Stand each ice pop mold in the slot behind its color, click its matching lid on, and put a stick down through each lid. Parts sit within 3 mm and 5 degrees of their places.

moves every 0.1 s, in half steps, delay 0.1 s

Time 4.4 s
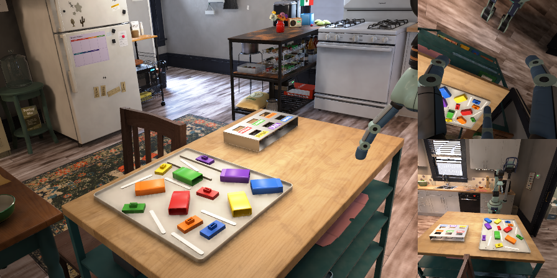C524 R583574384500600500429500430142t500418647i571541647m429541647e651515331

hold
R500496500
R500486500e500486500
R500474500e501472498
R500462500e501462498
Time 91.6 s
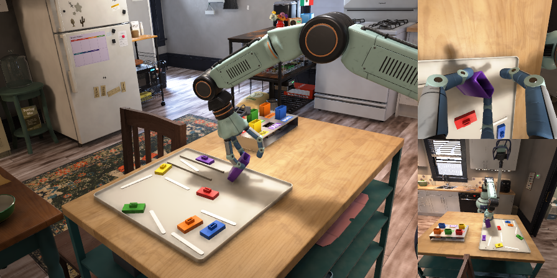C524 R522623492540591492529479406056t500463647i530517646m468519646e565533454

R500458500
R500474500
R500488500
R500496500
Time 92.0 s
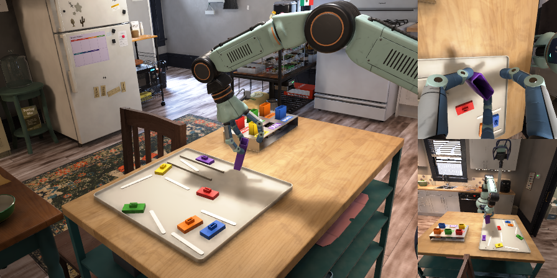C524 R522612492540591492529479406056t500463647i530517646m468519646e567529453

hold
hold
R509480524500516507500t500506499i496497499m506493499
R520462549503532515500t500507498i494496498m508492498
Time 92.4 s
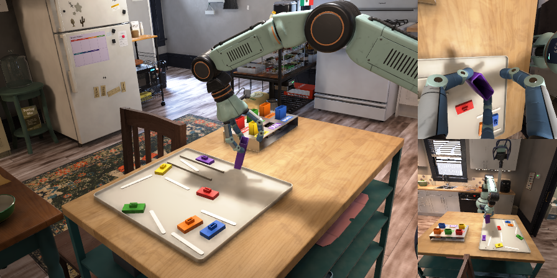C524 R522612492541591492529479406056t500463647i530517646m468519646e567529453

R527460565503546523500t500508498i494496498
R528470563501556526500i496498499
R525474561501560526500m507491498
R524478558499560525500
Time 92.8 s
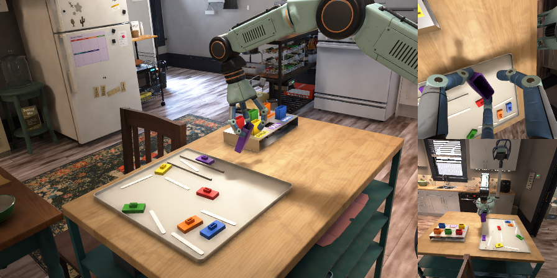C524 R527605504522596483499483402050t500464646i524513644m469519647e576522460

R523482555496562523500
R522484553494562522500
R522486550495562520500
R521484547493564519500
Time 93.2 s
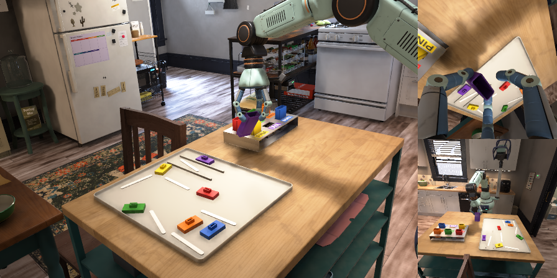C524 R531601515496597476459477412050t500464646i523513644m469519647e587517466

R522484545491564520500
R520486544489562519500
R520488544487562518500
R519488543487562518500
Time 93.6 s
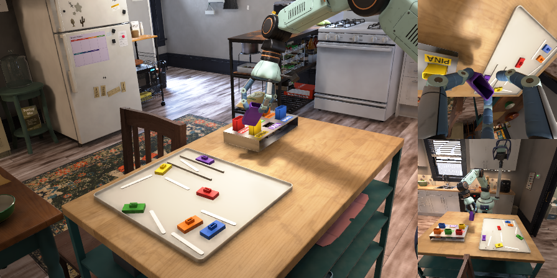C524 R535597526471593478427463442050t500464646i523513644m469519647e596513469

R520486542484562519500
R519488539483560518500
R518488541483562518500
R518488541483560518500
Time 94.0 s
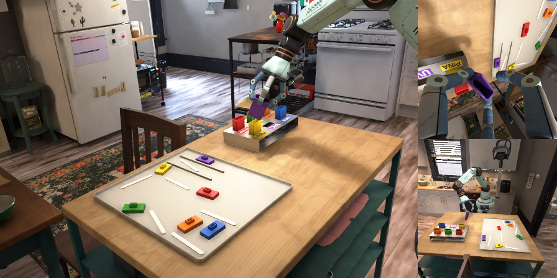C524 R538594535450585486416448486050t500464646i523513644m469519647e604510471

R519488543480560518500
R519486543479560520500m506490497
R519486543479560520500
R519486543477560519500
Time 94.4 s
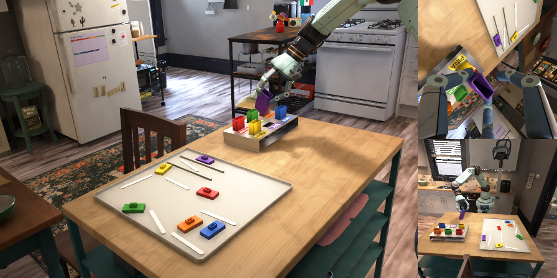C524 R542591545436577500427439531050t500464646i523513644m469519647e609507471

R517490542477556519500
R518492548476558521500
R520494549478558522500
R521500552477558524500
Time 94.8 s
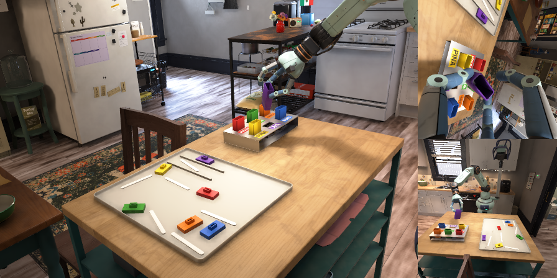C524 R545589555429568518459439568050t500464646i523513644m469518647e613506471

R520510553475556522500
R521524554472556523500
R518544548471552522500
R514562539469550521500
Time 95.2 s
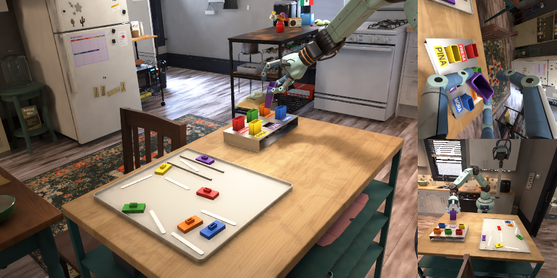C524 R550591567430561536503452587050t500464646i523513644m469518647e614508473

R508566526476536514500
R504554514486520508500
R502536508494510503500
R501518505497504501500
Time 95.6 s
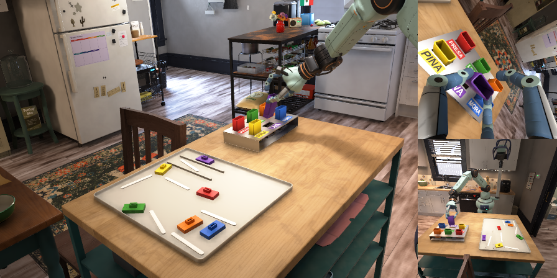C524 R552604574434561544532470590050t500464646i523513644m469518647e612515479

R502508501500502500500
hold
hold
hold
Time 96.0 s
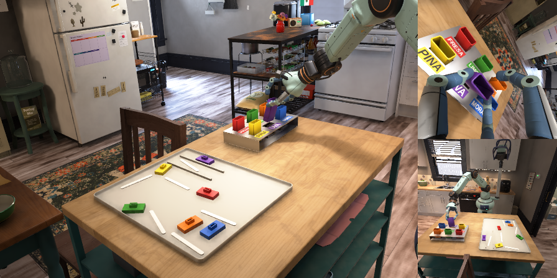C524 R553606574434561545534471589050t500464646i523513644m469518647e612516480

R499508502501500498500
R499516502500502496500
R500518500
R501514498
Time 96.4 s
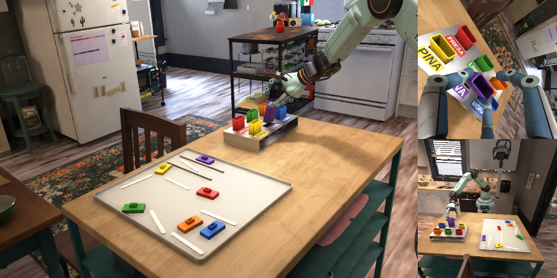C524 R553608575436562545534470589050t500464646i523513644m469518647e611517480

R501512498
R500512500
R500510500
R497506501
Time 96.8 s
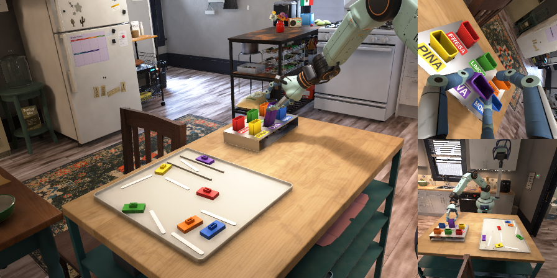C524 R553611574436562545534470589050t500464646i523513644m469518647e611518481

R497504501
R498504499
hold
hold
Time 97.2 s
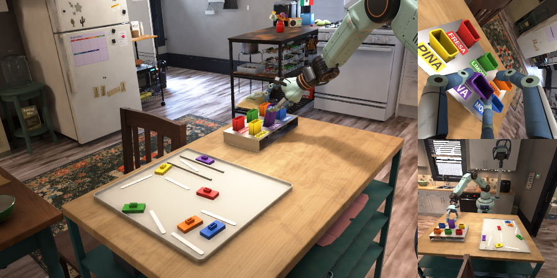C524 R552612574436562545534470589050t500464646i523513644m469518647e611519481

hold
R495502501
R490504501500498500500
R491508499
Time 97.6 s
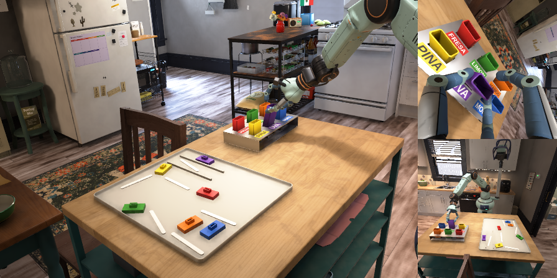C524 R551613574436562545534470589050t500464646i523513644m469518647e610519481

R498510499
R507508500
R514504499
R509506501499500497500
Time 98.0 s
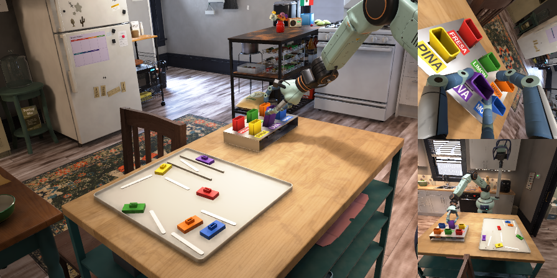C524 R552614574436562545533470589050t500464646i523513644m469519646e610521482

R502510501499500495500
R493512500497500489500
R488512500498500483500
R483514502497500477500
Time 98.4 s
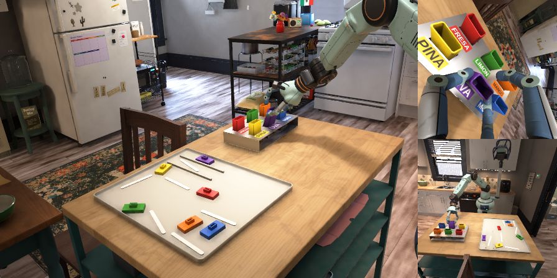C524 R552616574439566544532470590050t500464646i523513644m469518646e610521482

R477518503496500475500
R481518505498502480500
R488518505499502490500
R495516501500500496500
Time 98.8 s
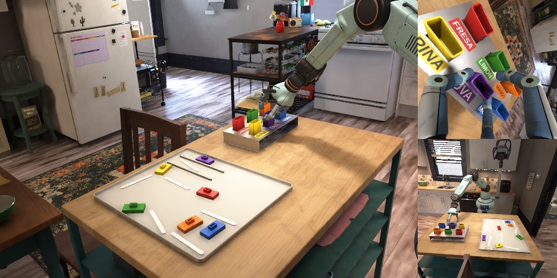C524 R548620575450576543527467590050t500464646i523513644m469518646e605524482

R500512500t500506499m505493499
Rt500502500m502498500
Rt500499500i501501500m499500500
R500504500t500496500i503502500m497501500
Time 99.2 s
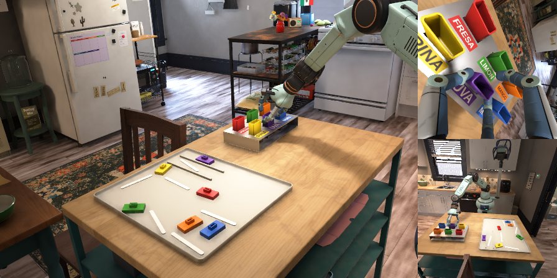C524 R548622575451576543527466590050t500463646i523513644m469520647e604525482

Rt500495500i505503500m495501500
Rt500491500i512507502m491503500
Rt500495500i512507502m494502500
R500500500m497502500
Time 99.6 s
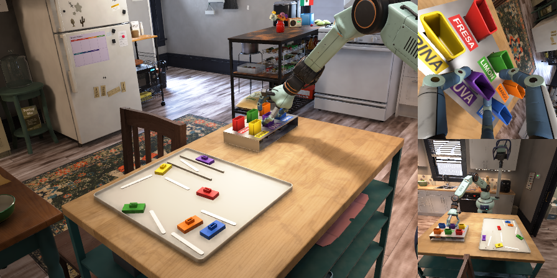C524 R548622575451576543527466590065t500456647i530518645m463521647e604525482

Ri505503501
hold
Ri502501500
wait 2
R499462495498498499500t500512500i490494500m510494500
R498422487498496499500
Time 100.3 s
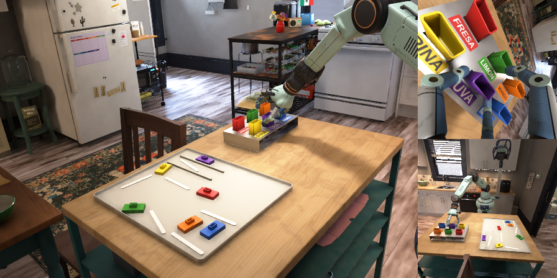C524 R548622575451576543527466590073t500455647i538522646m461523647e604525482

R497396482500486500500t500512500i490494500m510494500
R492392474499476502500t500502499i498499499m503498499
R480396456499468502500t500507498i491495498m510494497
R468418432498464499500t500502500i498499500m503498500
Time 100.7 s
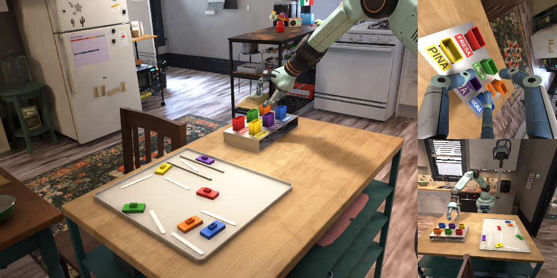C524 R546602571447576537518467593050t500468646i528516646m471517647e607515476

R453450414498458499500t500508499i491495498m509495498
R444486402500454500500t500501501i500500501m499500501
R441514400499452502500t500504499i495497498m505497498
R441526400497450501500t500498501i502501501m497501501
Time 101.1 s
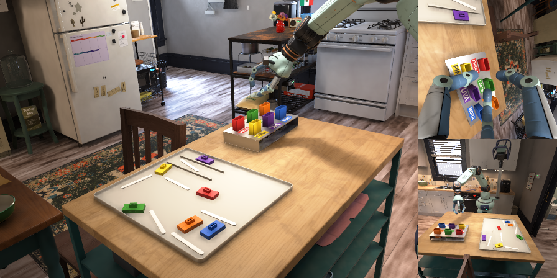C524 R537591553439576520489467594036t500473646i522513645m478513645e607506469

R439530399497448501500i502501501
R440530402497448501500t500498501
R438532401497448501500
R438532401498448499500
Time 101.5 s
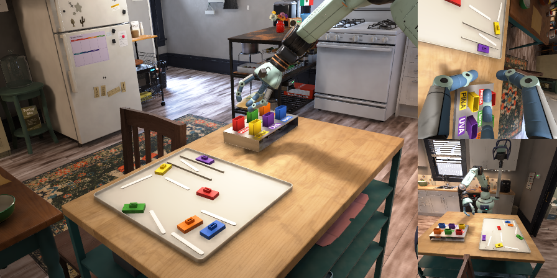C524 R524597531435576495456468584040t500472646i524514646m476513646e601508467

R440530402500448500500
R441530403499450502500
R440530402497452501500
R439532399497452501500
